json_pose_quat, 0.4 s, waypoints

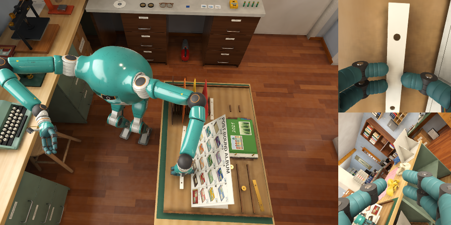R 573 -27 1075, 66 75 0, 53 -46 -71, 20, tips 0 -19 146, 12 18 147, -12 18 147. L 435 571 823, 1 -1 -100, -27 96 -1, 14, tips 0 16 129, 12 -15 130, -12 -15 130. Base. Camera 699 581 2002, -45 -15 -88, -31 95 0
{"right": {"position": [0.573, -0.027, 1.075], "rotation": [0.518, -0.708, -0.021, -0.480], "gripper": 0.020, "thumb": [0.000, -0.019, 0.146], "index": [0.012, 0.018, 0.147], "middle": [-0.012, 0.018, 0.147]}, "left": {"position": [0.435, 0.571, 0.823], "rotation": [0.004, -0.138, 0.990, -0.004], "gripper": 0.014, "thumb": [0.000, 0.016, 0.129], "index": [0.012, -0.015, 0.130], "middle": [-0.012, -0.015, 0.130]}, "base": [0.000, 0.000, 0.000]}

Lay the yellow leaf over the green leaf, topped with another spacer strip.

{"right": {"thumb": [0.000, -0.018, 0.146], "index": [0.012, 0.018, 0.146], "middle": [-0.012, 0.018, 0.146]}, "left": {"position": [0.436, 0.567, 0.860], "gripper": 0.000, "thumb": [0.000, 0.014, 0.128], "index": [0.012, -0.014, 0.129], "middle": [-0.012, -0.014, 0.129]}}
